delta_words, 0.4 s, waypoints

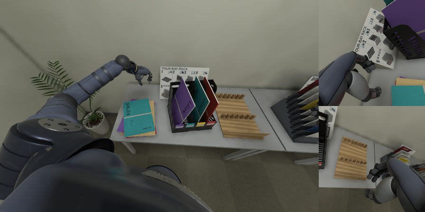R 545 317 178, -4 100 -8, 48 9 87, 22, tips 15 28 124, 23 65 125, 6 65 125, -10 40 66, -22 39 60. L -96 492 553, -4 99 12, -78 5 -62, 44, tips 15 -17 124, 23 -76 125, 6 -76 125, -10 -40 66, -21 -39 59. Base. Head 26 54. Camera 1564, 0 81 58, 100 0 0

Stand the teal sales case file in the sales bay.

R right 0 close 1t500500500r500500500l500500499 L left 39 down 96 away 35 tipnear 6 ccw 24 tipright 1 close 1t500500500i500500500m500500500l501500500 B500500500 E500500
